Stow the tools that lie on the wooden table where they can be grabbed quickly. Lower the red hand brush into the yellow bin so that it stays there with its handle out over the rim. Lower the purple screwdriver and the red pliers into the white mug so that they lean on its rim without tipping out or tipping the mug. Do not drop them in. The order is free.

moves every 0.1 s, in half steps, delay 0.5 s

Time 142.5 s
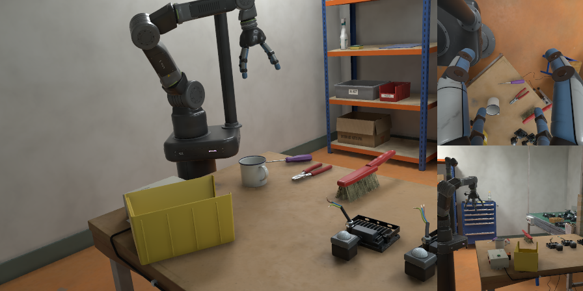C515 R534539644515599508571494430150t500414647i586500647m500586647r414500647e435494630

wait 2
R500498500
R501496497497502499500
R502492496496504498500
R501488495493506497500e495490519
R503484493492506495500e494488525
R503480493491508496500e493484532
R504478491490510494500e495484531
R506474490488510495500e496482537
R507472489485512495500e496482540
R508472490484512496500e499480545
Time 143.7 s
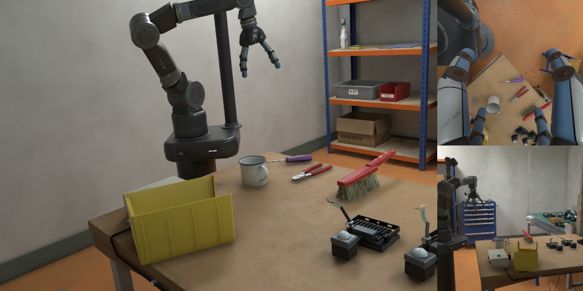C515 R534537644517598504569491428150t500414647i586500647m500586647r414500647e434493633

R509472492483514494500e501480548
R512472493483514494500e504480554
R515472491481514495500e509478555
R518474492481514495500e515478556
R521476492480514498500e519480556
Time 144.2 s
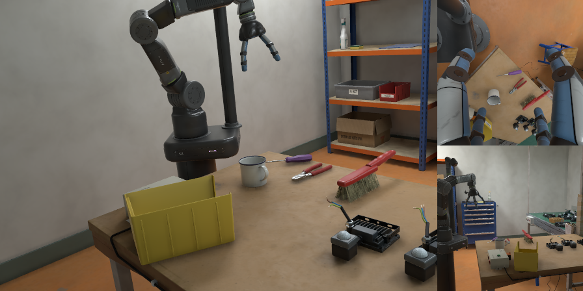C515 R536531641521598494562482424150t500414647i586500647m500586647r414500647e433489641

R524480493480516498500e525480557
R528484493481514500500e531480556
R532488491481514500500e537482555
R533494490482514501500e541484550
R537500487482514501500e548486546
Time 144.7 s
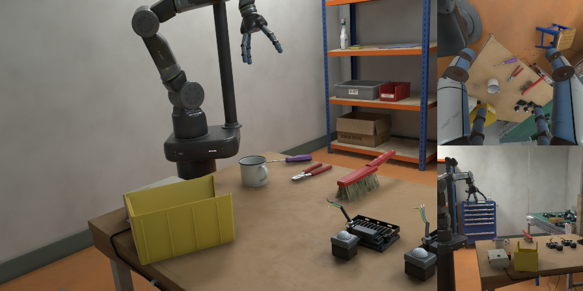C515 R539525639523595477553468421150t500414647i586500647m500586647r414500647e436484654

R540506485485512502500e552488541
R544514481486512504500e558490535
R545520478489512504500e562492526
R546528475490512506500e566494517
R546534472493512504500e566498510
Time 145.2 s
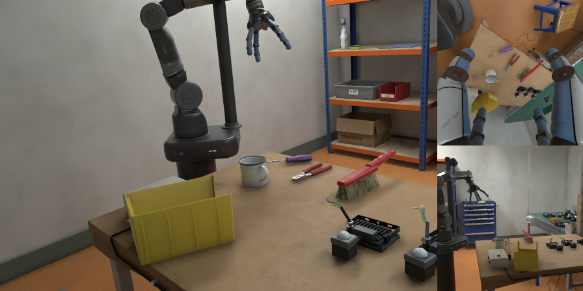C515 R546522636519590461544457421150t500414647i586500647m500586647r414500647e445480666

R548542467496510505500e567500502
R545546462498510504500
R543550458500510504500
R539554456502510503500
R537556452507510503500e558510468
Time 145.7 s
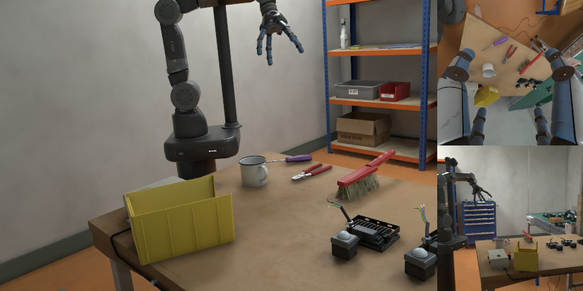C515 R555525632512587452538451422150t500414647i586500647m500586647r414500647e456479671

R531558451508512502500e552512458
R529558448512512500500e548514448
R527560444512512497500e542516445
R522554447511510496500e533516446
R518552448513512495500e526518442
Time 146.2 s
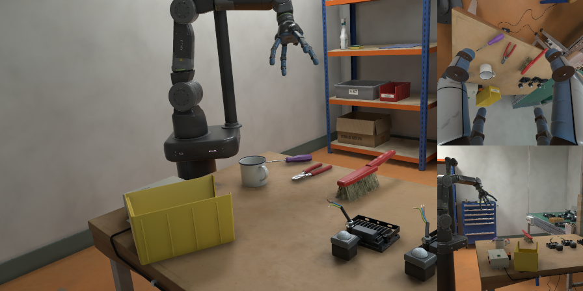C515 R565536623505586450533451419150t500414647i586500647m500586647r414500647e471479669

R515548447515512494500e520520439
R511544447516512493500e514520441
R508540447515512491500e506520440
R504534449515512491500e500520442
R504530451514512489500e496520442
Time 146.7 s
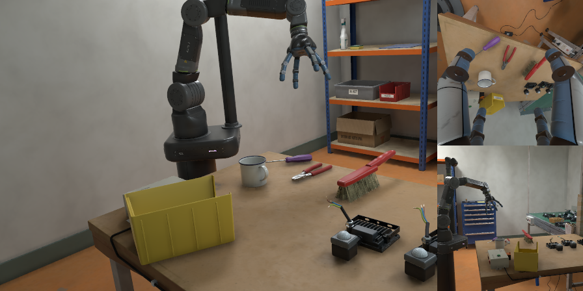C515 R572550610500591458525459412150t500414647i586500647m500586647r414500647e483484656

R502524452514512489500e491520445
R498520454513512487500e488520449
R497516455513512487500e484518454
R496512458513512487500e482518457
R495510461512512488500e483518459
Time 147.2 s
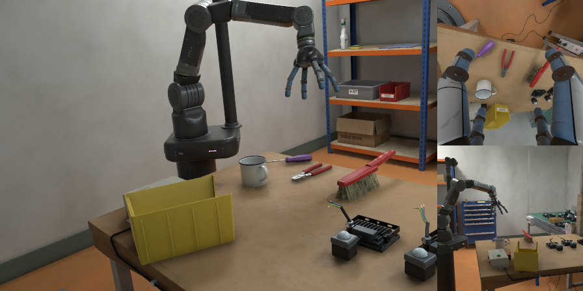C515 R574560599502595469513469406150t500414647i586500647m500586647r414500647e485488642

R495506464510510489500e481516465
R494504466507510489500e482514469
R494502471508508490500e482512474
R495502475507508491500e484510477
R497500479505506492500e487508482
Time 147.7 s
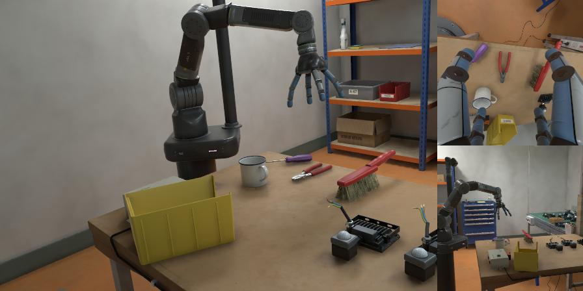C515 R574564589509597479501479402150t500414647i586500647m500586647r414500647e482493631

R496500481503504493500e490506487
R497498488502502496500e492504491
R498498492
hold
R499502498500502500500
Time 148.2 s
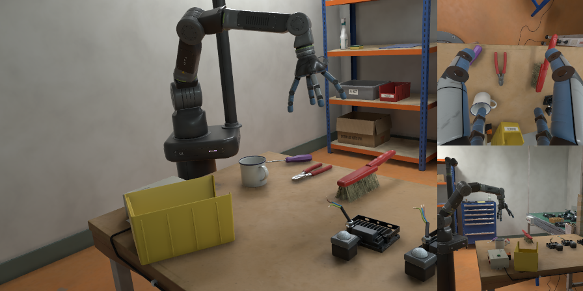C515 R573565582515598485493486401150t500414647i586500647m500586647r414500647e478495625

R500502500
hold
hold
R500516500501500502500t500503500i498500500m500498500r502500500
R500534500504500502500t500508500i492500500m500492500r508500500
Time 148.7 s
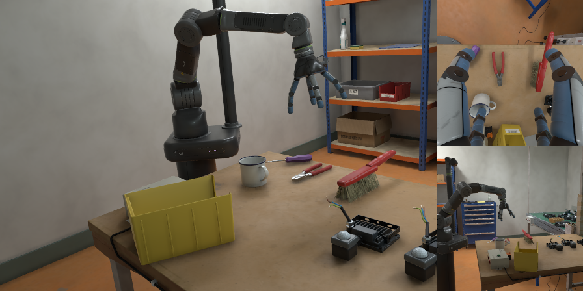C515 R572564580517597486491487401150t500414647i586500647m500586647r414500647e477496624

R500560500507500508500t500512500i488500500m500488500r512500500
R502578499509500511500t500511500i489500500m500489500r511500500
R502598499514498515500t500508499i489500499m500489499r511500499
R502608499515498517500t500506500i496500500m500496500r504500500
R502606499514500515500t500504500i496500500m500496500r504500500
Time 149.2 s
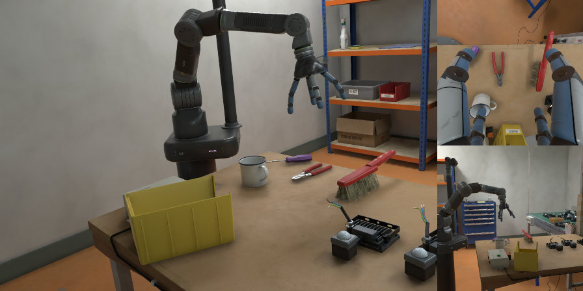C515 R572566580517598486490487401150t500416647i584500647m500584647r416500647e478497623

R503594501511500514500t500498501i494500501m500494501r506500501
R502574499508500509500t500509502i476500500m500476500r524500500
R500554500506500506500t500501500i499500500m500499500r501500500
R500530500t500508500i493500500m500493500r507500500
Rt500498498i511500499m500511499r489500499
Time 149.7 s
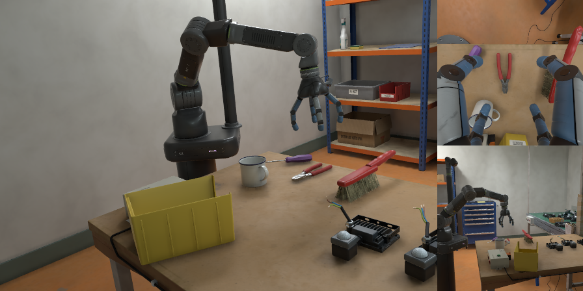C515 R572584580508600494492495400123t500430646i569500647m500569647r431500647e483505616

hold
Rt500497499
hold
hold
R498518501t500507500i497500500m500497500r503500500
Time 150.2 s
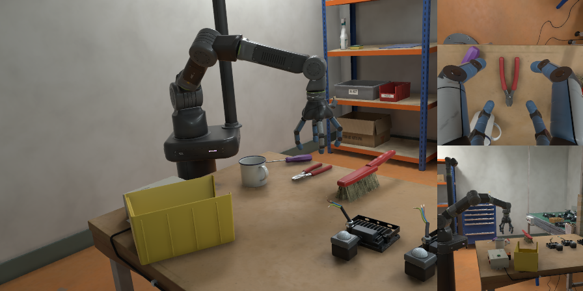C515 R572600580500600501492501400107t500436648i559500648m500559648r441500648e489514610

R497540502t500510500i495500500m500495500r505500500e508508498
R495562503499500503500t500508500
R497570502t500502500i495500500m500495500r505500500
R498564501498502501500i495500500m500495500r505500500
R498552501i495500500m500495500r505500500
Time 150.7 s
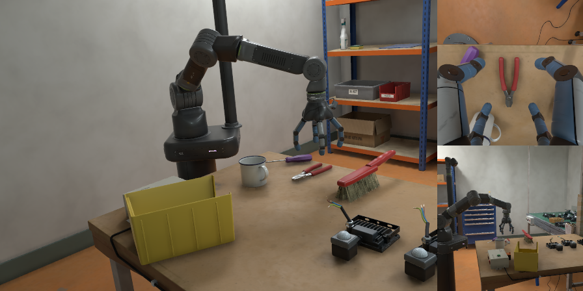C515 R572601580501600500492500400115t500435646i566500647m500566647r434500647e489514610

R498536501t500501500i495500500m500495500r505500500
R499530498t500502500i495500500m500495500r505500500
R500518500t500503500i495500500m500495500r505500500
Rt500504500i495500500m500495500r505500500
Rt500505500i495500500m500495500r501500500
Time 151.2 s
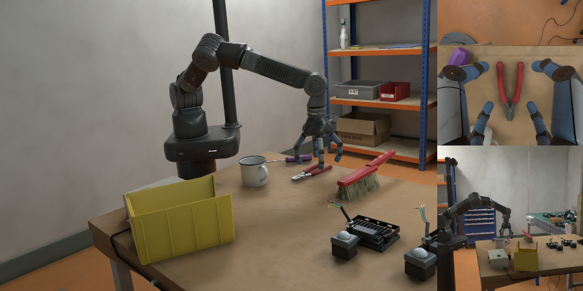C515 R571615580500600500491500400101t500441646i558500647m500558647r442500647e491519608

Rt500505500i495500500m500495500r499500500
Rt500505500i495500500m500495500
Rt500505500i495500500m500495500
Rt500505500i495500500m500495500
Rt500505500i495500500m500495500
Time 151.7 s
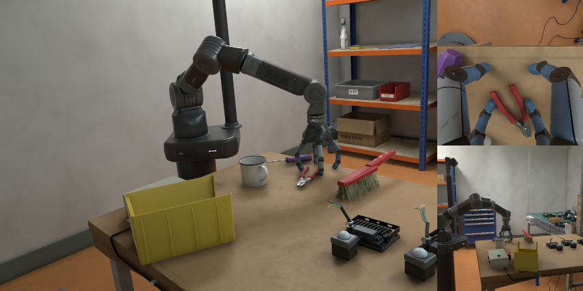C515 R571619580500600500491500400090t500446646i552500647m500552647r447500647e492520608

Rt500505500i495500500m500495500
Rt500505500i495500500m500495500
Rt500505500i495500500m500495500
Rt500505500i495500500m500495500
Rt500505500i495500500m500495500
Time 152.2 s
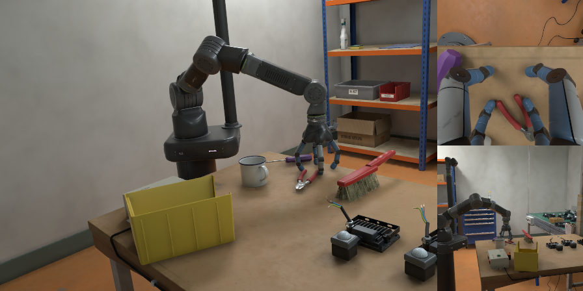C515 R571619580500600500491500400078t500452646i545500647m500546647r445500647e492520608

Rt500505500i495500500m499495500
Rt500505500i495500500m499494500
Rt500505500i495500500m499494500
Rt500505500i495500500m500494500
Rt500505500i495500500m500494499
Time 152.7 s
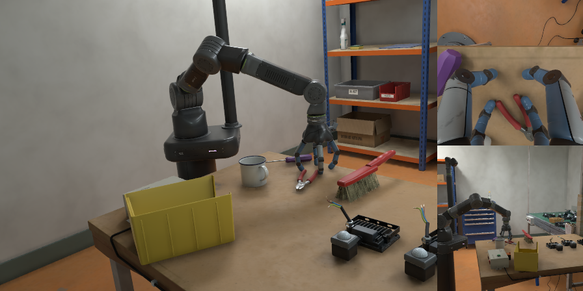C515 R571619580500600500491500400063t500461646i538500647m501540647r445500647e492520608

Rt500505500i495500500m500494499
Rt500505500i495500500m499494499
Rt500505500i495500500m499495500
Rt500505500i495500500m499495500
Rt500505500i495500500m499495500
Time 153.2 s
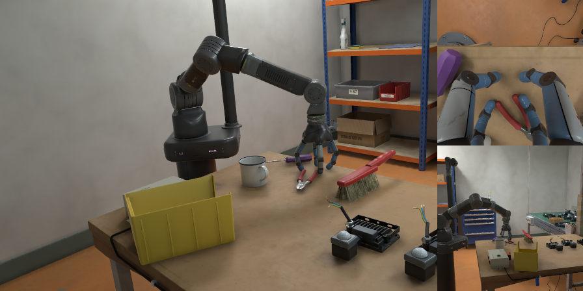C515 R571619580500600500491500400051t500468646i531500647m501534647r445500647e492520608

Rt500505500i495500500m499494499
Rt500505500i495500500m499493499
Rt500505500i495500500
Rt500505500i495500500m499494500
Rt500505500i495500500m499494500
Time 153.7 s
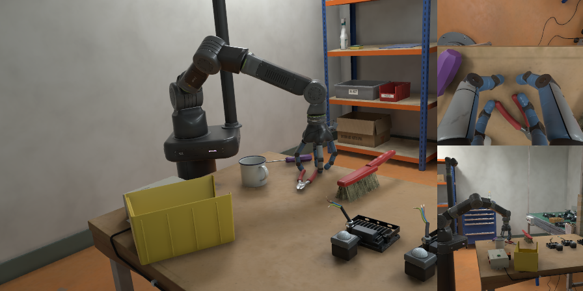C515 R571619580500600500491500400037t500476646i524500647m501529647r445500647e492520608

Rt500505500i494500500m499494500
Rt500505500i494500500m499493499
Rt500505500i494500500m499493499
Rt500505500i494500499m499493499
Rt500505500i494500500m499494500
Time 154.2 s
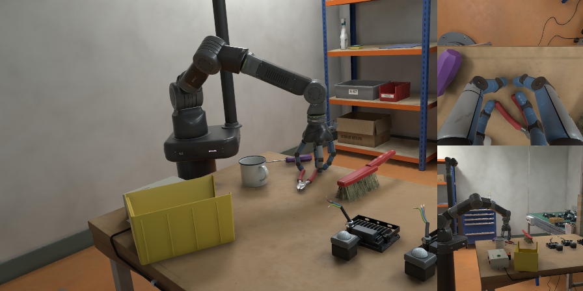C515 R571619580500600500491500400024t500484647i517500647m501523647r444500647e492520608

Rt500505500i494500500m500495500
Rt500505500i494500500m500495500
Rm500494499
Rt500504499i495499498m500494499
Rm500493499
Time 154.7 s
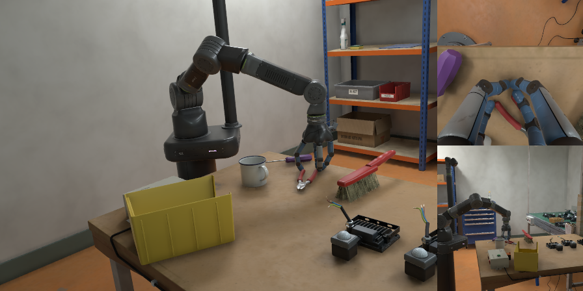C515 R571619580500600500491500400008t500491647i510500647m500514647r444500647e492520608

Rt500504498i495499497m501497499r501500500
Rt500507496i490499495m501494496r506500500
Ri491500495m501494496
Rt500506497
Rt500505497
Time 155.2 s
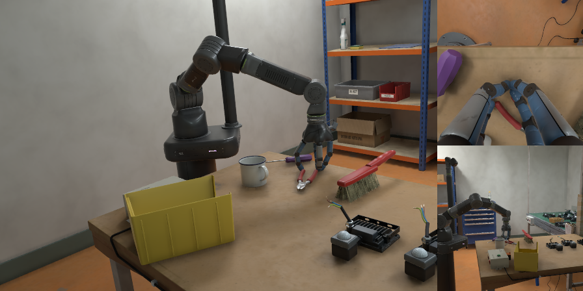C515 R571618580500600500491500400002t500492648i508501649m499510648r444500647e492520608

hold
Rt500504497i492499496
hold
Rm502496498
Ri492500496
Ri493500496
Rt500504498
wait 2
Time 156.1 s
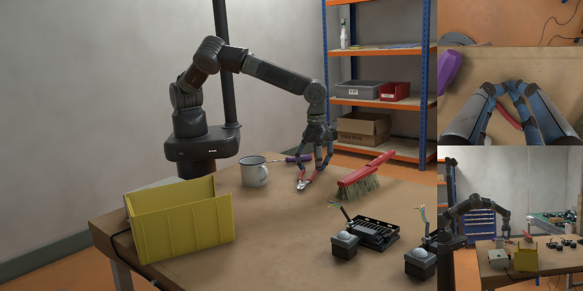C515 R571619580500600500491500400000t500494647i509502648m498508646r449499647e492520608

Rt500503498m501496498
hold
hold
Rt500503498
Ri494500497
hold
Rm502497498
hold
Rt500503498
Ri494500497
hold
hold
hold
Ri494501497
hold
hold
hold
hold
hold
Rm501497499
hold
Ri495500497
Rt500502498m502497498
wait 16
Rt500503499
hold
hold
hold
hold
hold
hold
hold
hold
hold
hold
hold
hold
hold
hold
hold
R500490500t500499500i498500499m501501500r500501500
R500480500t500478505i520500504m501521505r495501500
R500472500t500456504i542500503m501546504r488501500
R500470500t500443500i552499501m502555501r485500500
R497470499498498501500t500459497i546499497m501545497r488500500
R499470498498494501500t500477496i528498496m501525496
R498472497500490500500m501510498
R497472495501486502500t500498499i504499498
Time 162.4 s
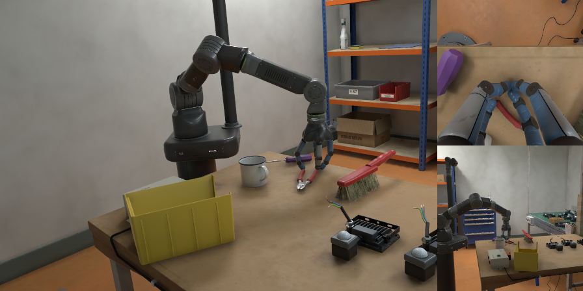C515 R571616580500600500491499400017t500483648i516503649m497516648r448500647e491519608

R491474493501484502500i501499499
R490476492500482500500m501500500
R488478488500482500500i500499500
R488478488500480500500i499499500
R486480485500480500500t500501501
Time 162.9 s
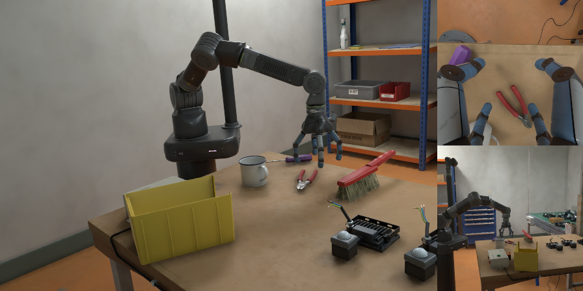C515 R571609580500600499495499400119t500432646i568502648m499567647r434500647e490516609

R484482481502478499500
R483486482503480501500
R482488481501480502500
R482490481500480500500
R482492478500480500500
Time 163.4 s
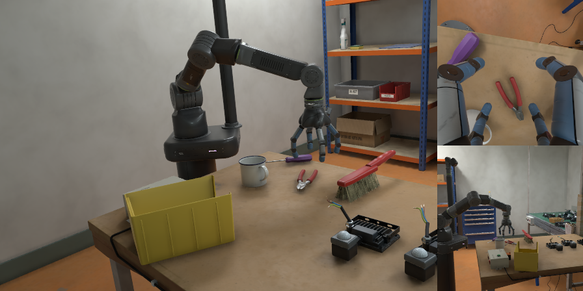C515 R569604577499600499510499400118t500433646i568500647m500567647r434500647e486515609

R481494479500482500500
R481494479500484500500e490496499
R482494481500486500500
R483494482500488500500
R487496487500492500500
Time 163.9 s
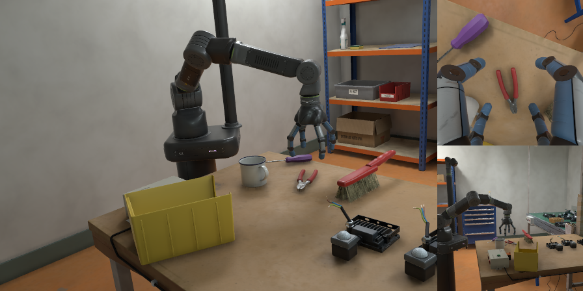C515 R565601574499600500524500403117t500434647i567500647m500567647r434500647e484515608

hold
hold
hold
R499520498t500504500i496500500m500496500r504500500
R495542496
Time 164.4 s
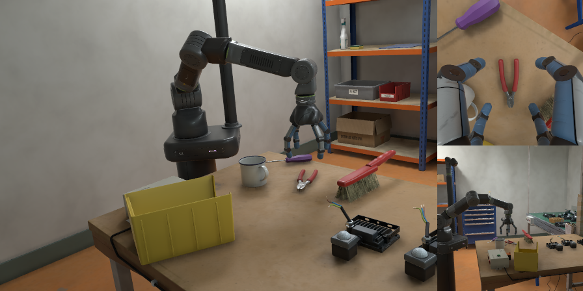C515 R560600569500600500537500407117t500434647i567500647m500567647r434500647e480515607

R494568494500498500500i496500500m500496500r504500500
R494576494t500502500i496500500m500496500r505500500
R496570498i496500500m500496500r505500500
R499556498500498500500t500502500i496500500m500495500r505500500
R500540500t500502500i496500500m500495500r505500500
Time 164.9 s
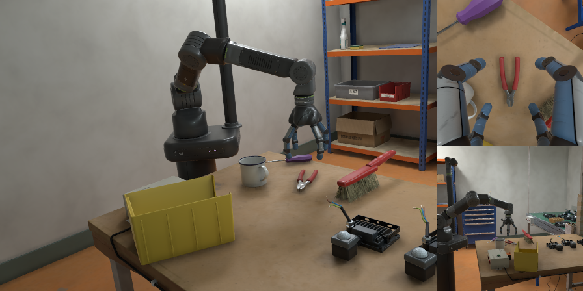C515 R560603568500600500538500408112t500436647i565500647m500565647r436500647e480516606

R500532500t500503500i496500500m500495500r505500500
R500518500t500503500i496500500m500495500r505500500
Rt500503500i496500500m500495500r505500500
Rt500503500i495500500m500495500r505500500
Rt500503500i495500500m500495500r505500500
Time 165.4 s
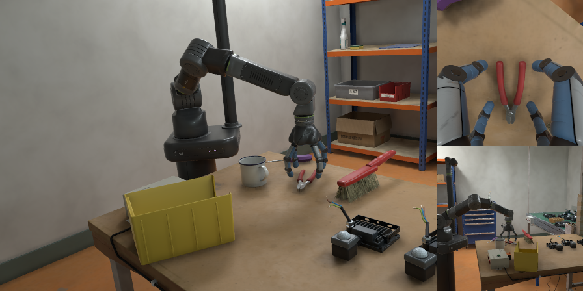C515 R559616567500600500539500408105t500439647i560500647m500560647r442500647e481521603

Rt500504500m500495500r505500500
Rt500504500i495500500m500495500r505500500
Rt500505499i495500500m500495500r505500500
Rt500505499i495500500m500495500r505500500
Rt500505500i495500500m500495500r505500500
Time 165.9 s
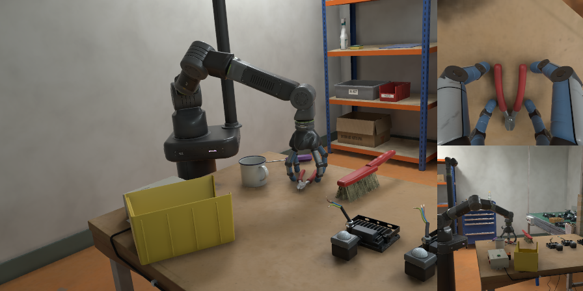C515 R559619567500600500540500408093t500444647i556500647m500552647r449500647e481523602

Rt500505500i495500500m500495500r501500500
Rt500505500i495500500m500499500
Rt500505500i495500500
Rt500499500i495500500
Rt500499500i495500500
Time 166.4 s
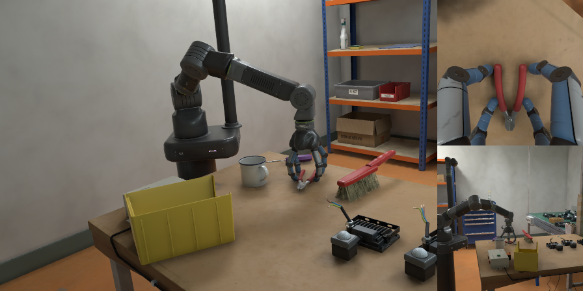C515 R559619567500600500540500408079t500450646i553500646m500546647r455500647e481523602

Rt500501500i499500501m500499500r501500500
Rt500509499i490500499m500489498r511500498
Rt500515497i481500496m500480495r520500495
Rt500519495i474500493m500474492r526500492
hold
R500500500i476499494r522501493
Rt500516496m498476493
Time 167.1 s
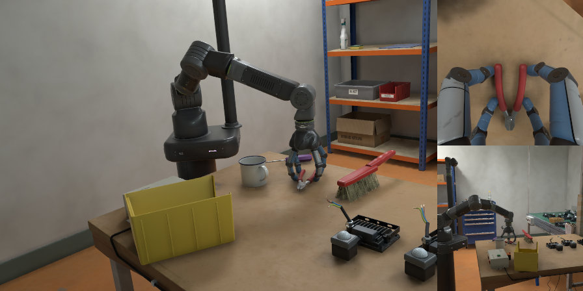C515 R559619567500600500540500408075t500454647i549500647m500545647r456500647e481523602

R500496500r522502493
R500484500
R500468500
R500448500500506496500
R496432500498512489500
R486420499497526479500i476497494r522503493e446438527
R474418499496538470500
R467420499497546464500
